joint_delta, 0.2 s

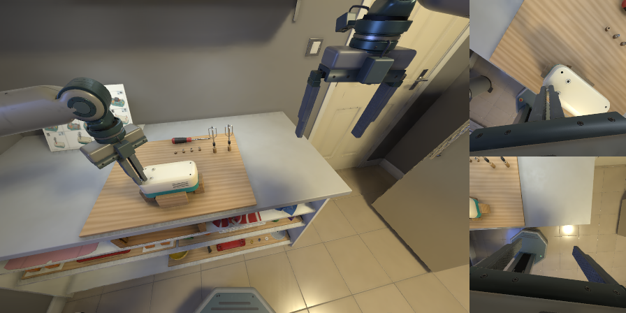R joints 126 47 -92 118 -57 100 -107, 451 -224 1194, 0 0 -100, 0 -100 0, 128. L joints 105 62 -94 130 102 -93 126, 449 302 1013, 0 0 -100, 84 -54 0, 8. Torso joints 677. Base. Camera 137 0 1407, 73 0 -69, 0 -100 0

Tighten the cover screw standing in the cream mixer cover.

L484500520499499490126492 B500500500
